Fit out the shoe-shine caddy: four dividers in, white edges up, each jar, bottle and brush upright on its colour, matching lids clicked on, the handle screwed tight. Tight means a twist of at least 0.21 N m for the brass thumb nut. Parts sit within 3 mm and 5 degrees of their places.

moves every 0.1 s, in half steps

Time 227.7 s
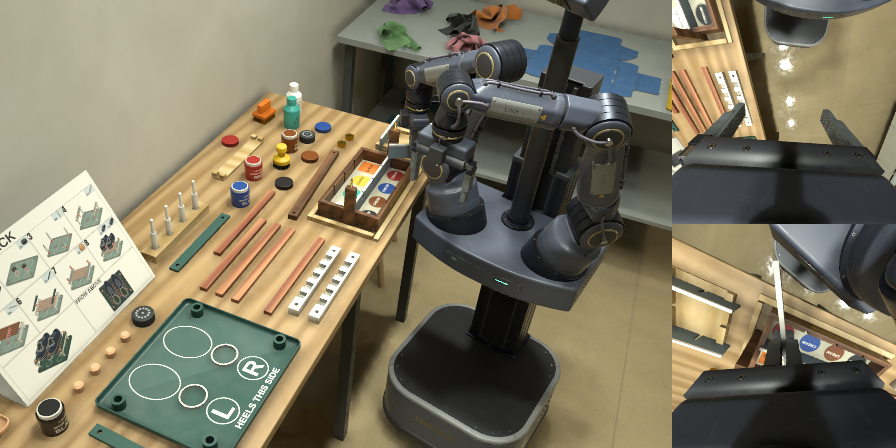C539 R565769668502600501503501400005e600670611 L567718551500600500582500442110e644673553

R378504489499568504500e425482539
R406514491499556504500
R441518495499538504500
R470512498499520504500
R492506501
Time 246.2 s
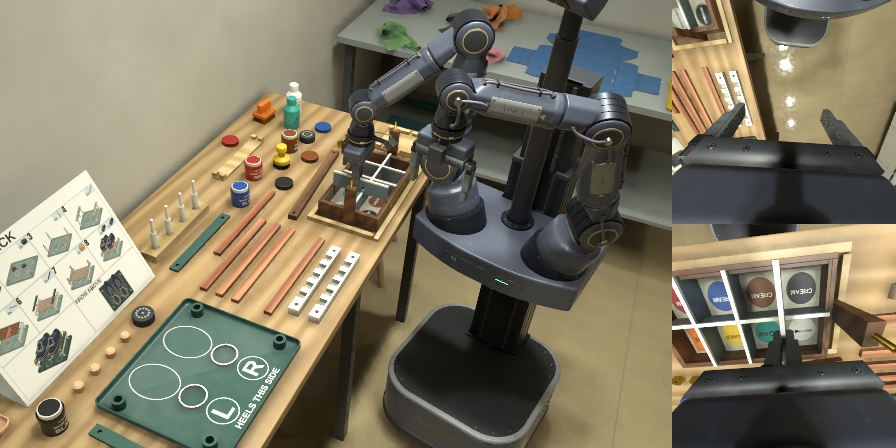C539 R529775633500600500459500409005e589666637 L567718552500600500582500442110e644672553

R502514501
R502510501
R503504500
hold
hold
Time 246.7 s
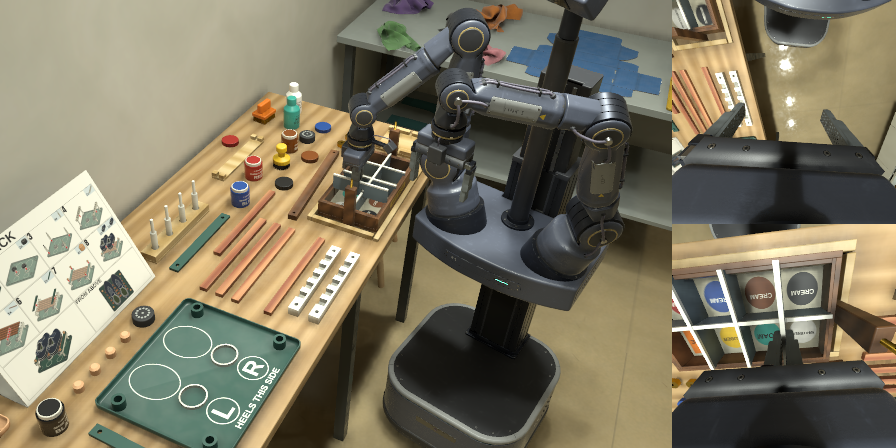C539 R529777634500600500459500409005e587666637 L567718552500600500582500442110e644672553

R503514500499500502500
R502528501
R502532501
R503526500
R503520500
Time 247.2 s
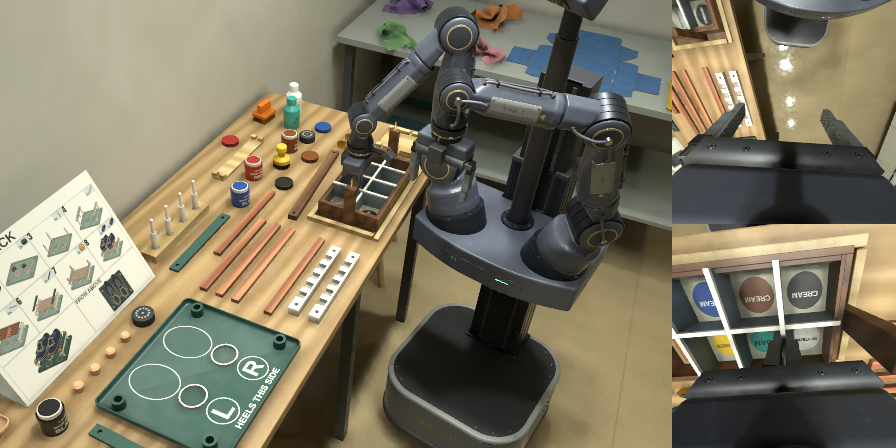C539 R529784634500600500460500409005e580666640 L567718552500600500582500442110e644672553

R503514500
hold
hold
R502498501
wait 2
R503498500
R503498500500500500519
hold
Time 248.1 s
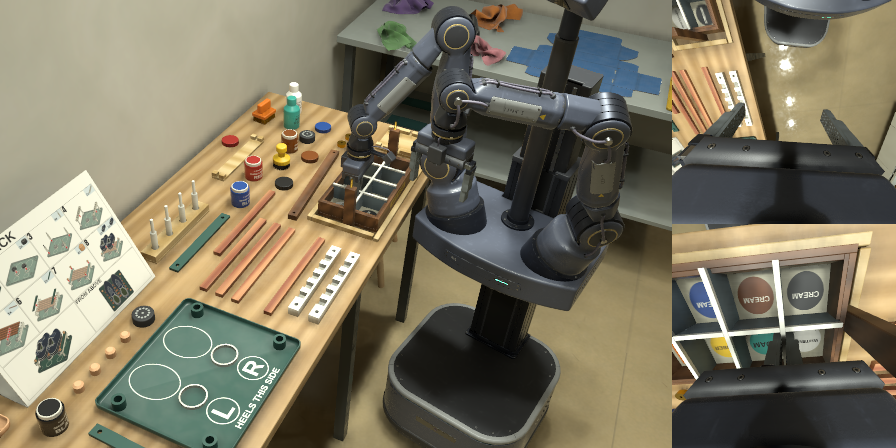C539 R529786634500600500460500409005e579667641 L567718552500600500582500442110e644673553

hold
hold
hold
hold
R502498501
R497480503
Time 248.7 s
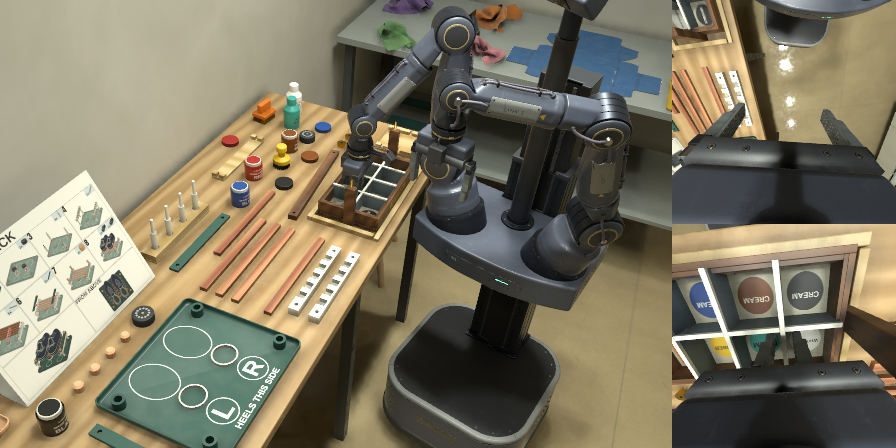C539 R529785634500600500460500409024e579667641 L567718552500600500582500442110e644672553

R486458507500500500540
R453454521
R414464537
R389480547
R385492549
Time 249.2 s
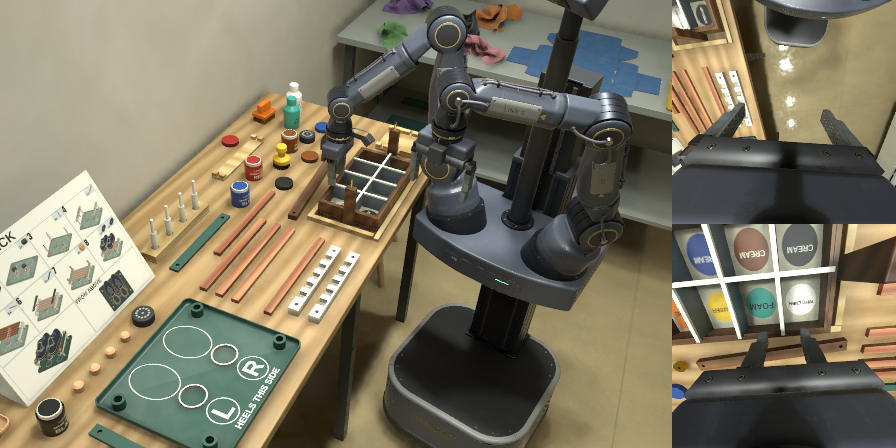C539 R512776640500600500460500409054e572668645 L567718552500600500582500442110e644672553

R384496551
R382496552502498501500
R381496551
R382498549e416554549
R382498549
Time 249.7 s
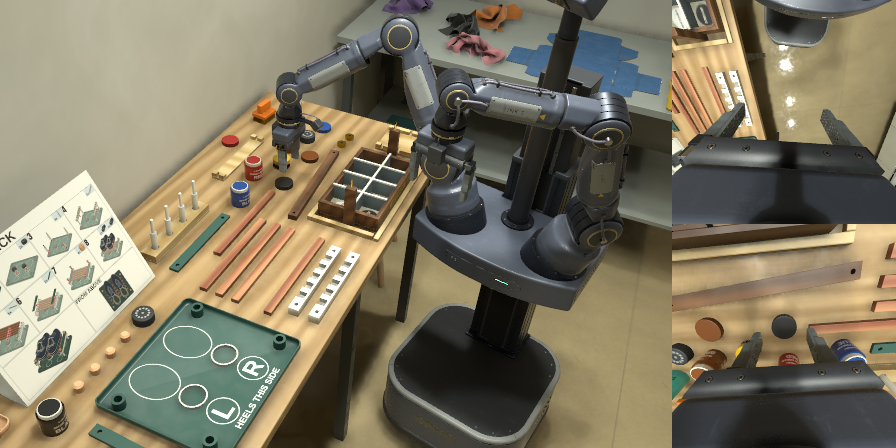C539 R478776654501600500461500408064e547680659 L567718552500600500582500442110e644672553

R386496550
R405496540
R431498528
R464498514
R489496507
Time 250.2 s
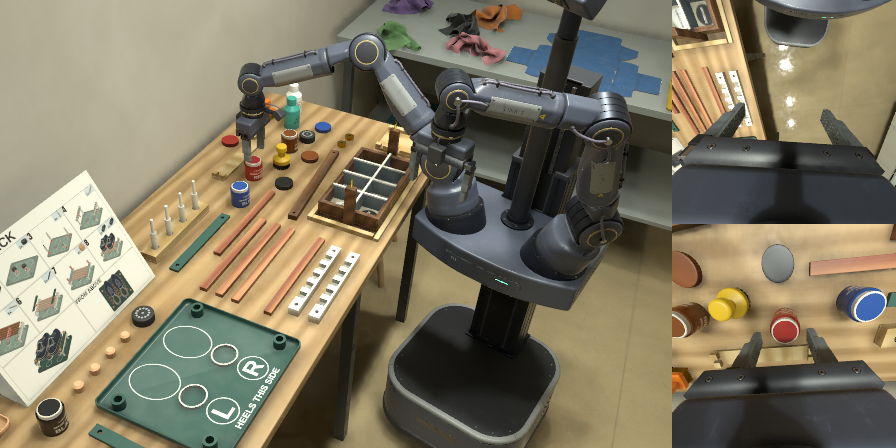C539 R456776664501600500460500408064e531694664 L567718552500600500582500442110e645672553

R502496501
hold
hold
R501508498
R501518498
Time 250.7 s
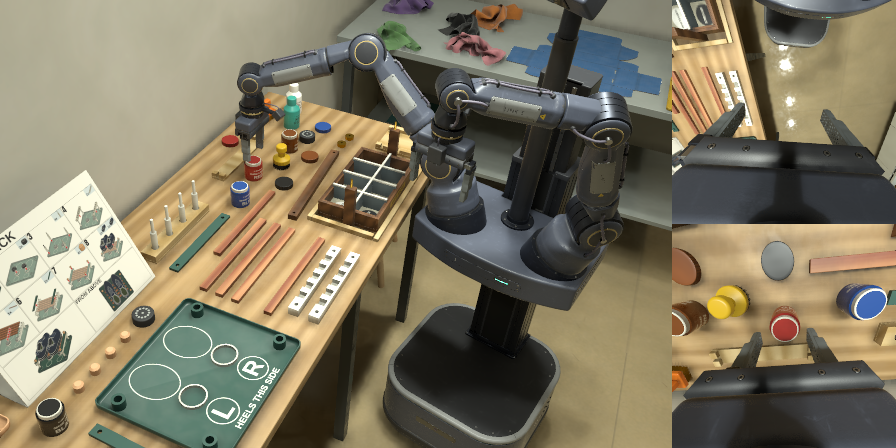C539 R456776664500600500461500408064e531694664 L567718552500600500582500442110e645672553

R501524498
R501524498500500500460
R503518500500500500460
R503510500499500502460
R503504500
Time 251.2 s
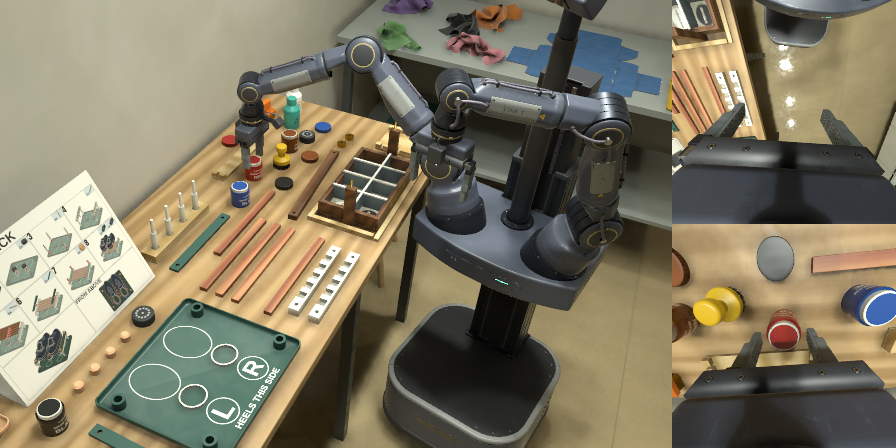C539 R456782664500600500460500408059e529696664 L567718552500600500582500442110e645672553

R503500500500498500460
R503498500500498500460
R503498500500500500490
R503498500500500500490
R503498500500500500490
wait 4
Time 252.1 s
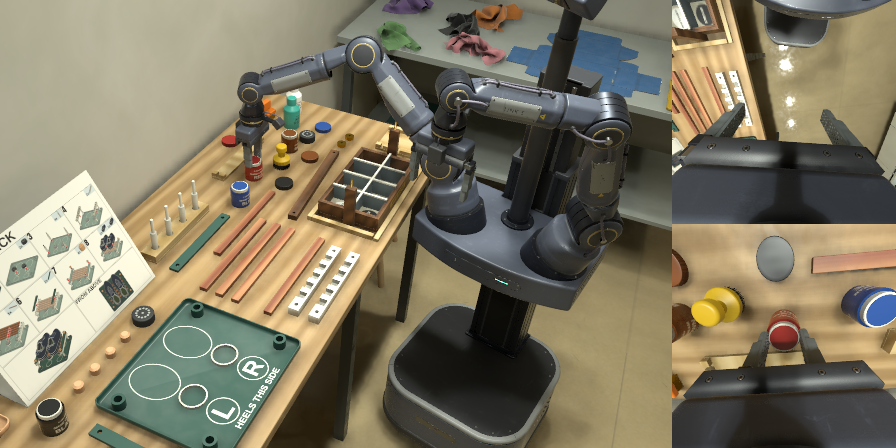C539 R456782663500600500461500408043e529696664 L567718552500600500582500442110e645672553

R510474501
R524450502
R564442505500506500500e559446495
R603450506500514500500e587426487
R625462507500518500500
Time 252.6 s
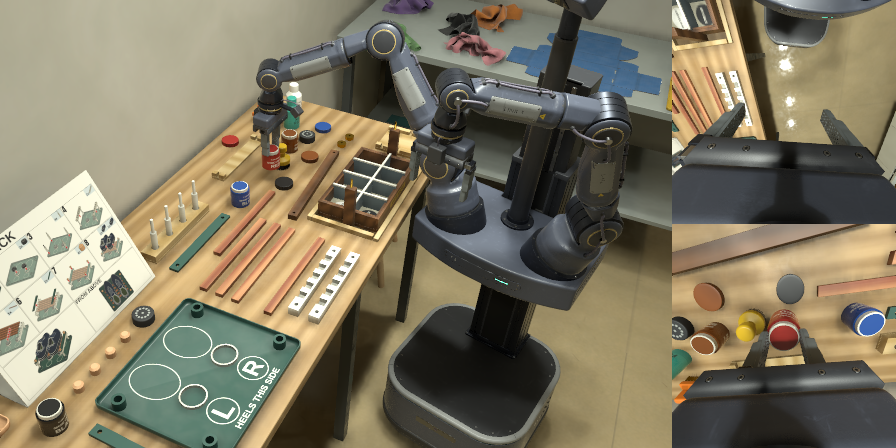C539 R471771664499600500455500411043e542684663 L567718552500600500582500442110e645672553

R631472506500518500500
R635478507498520499500
R637478509498520499500
R634480509500520497500
R633480508500520497500
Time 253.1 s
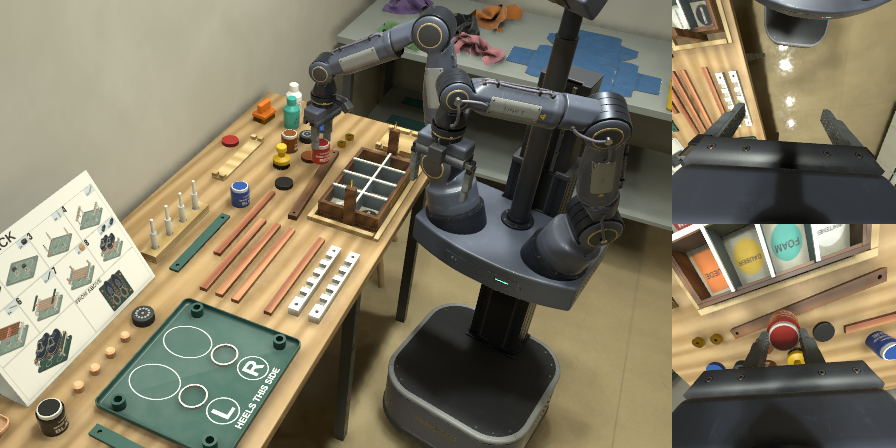C539 R507766666500600500440500420043e568668645 L567718552500600500582500442110e644672553

R635478507500518500500
R633478508500518500500e580494408
R634480509500520497500
R634480509500520497500
R631486509498518499500
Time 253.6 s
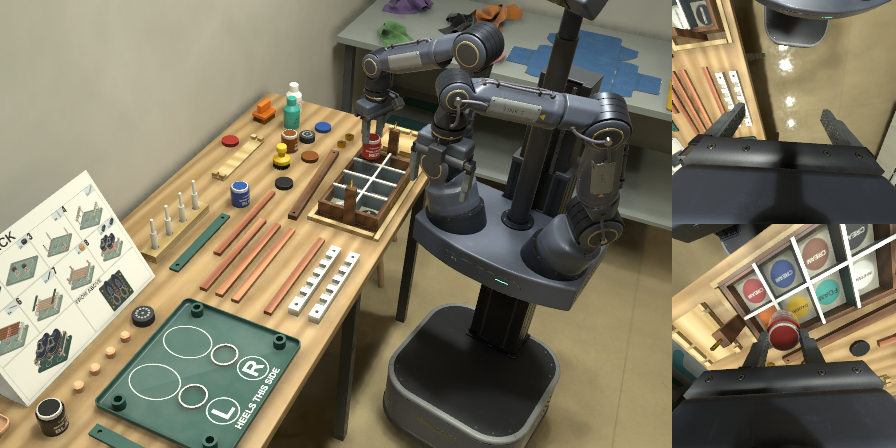C539 R543761668499600500426500432043e591667621 L567718552500600500582500442110e644672553

R625498507500518500500
R590516505501514498500e520514454
R553528503500510497500
R523522504500506497500
R507510504
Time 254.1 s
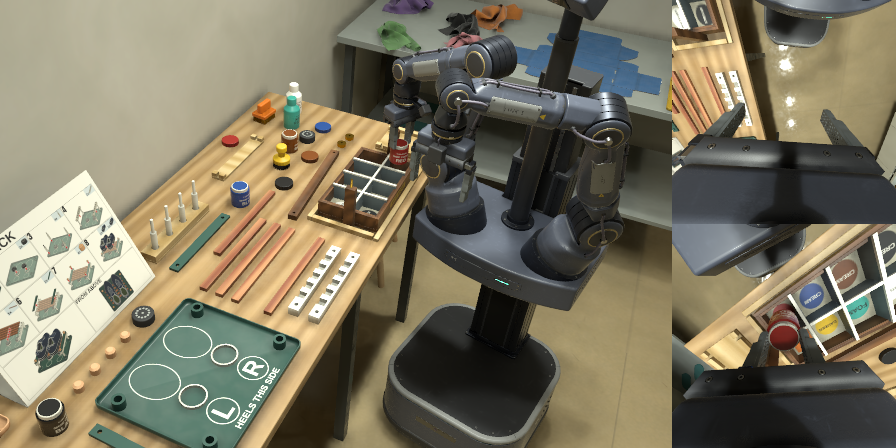C539 R559766669500600500420500440043e597670611 L567718552500600500582500442110e644672553

R503502503
hold
hold
R500514500
R499532502
R499544502
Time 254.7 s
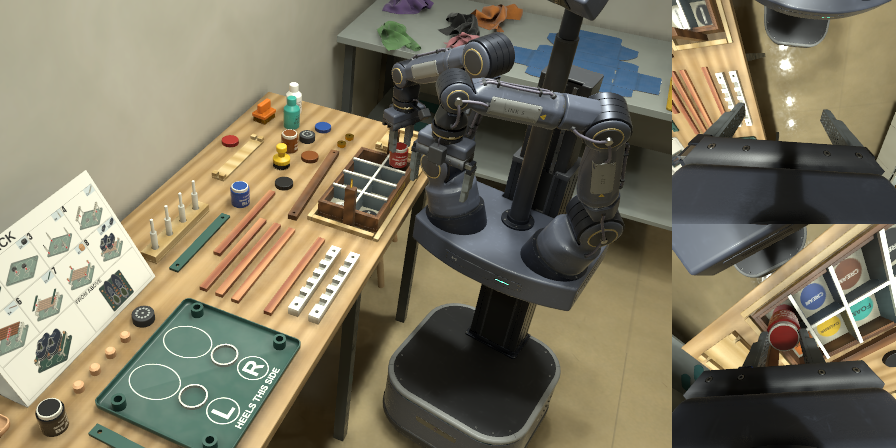C539 R559769669500600500420500440043e595669614 L567718551500600500582500442110e644672553

R502546501
R502536501
R502522501
R503516500
R503514500500500500514
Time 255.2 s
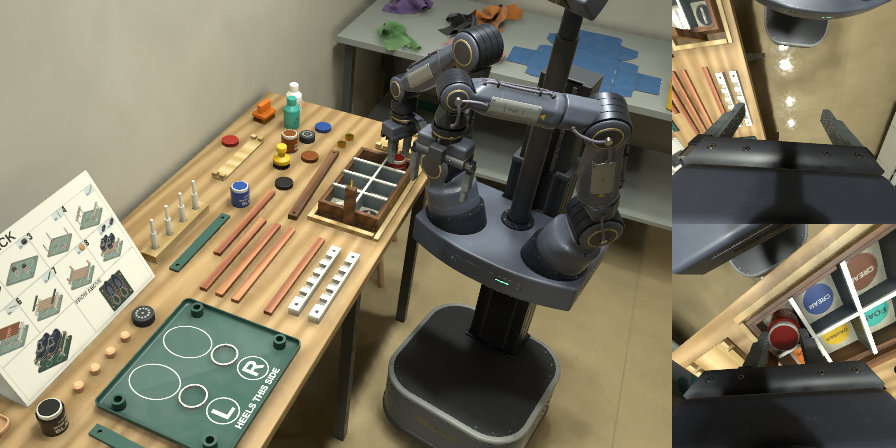C539 R559778669500600500420500440043e590667620 L567718552500600500582500442110e644672553

R500508500
hold
hold
hold
hold
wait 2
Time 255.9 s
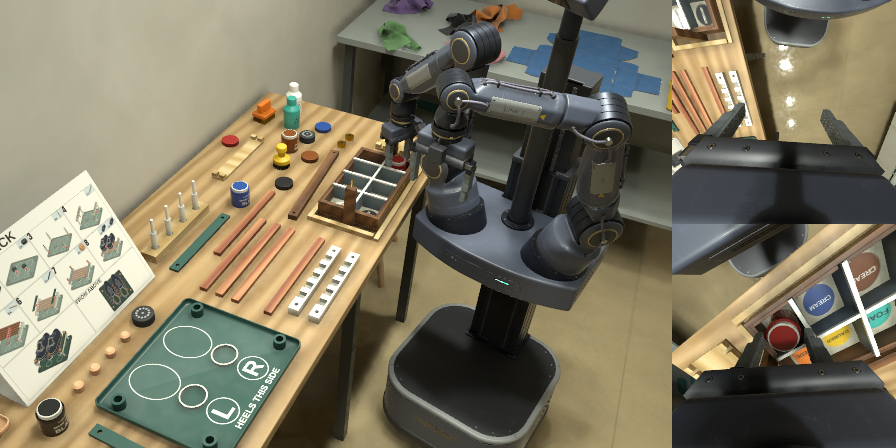C539 R559780669501600500420500440057e589667621 L567718552500600500582500442110e644672553

R494476500
R482458500499500502507
R446460499499498502500
R406472499500494500500e470494532
R385488502500494500500e445492556
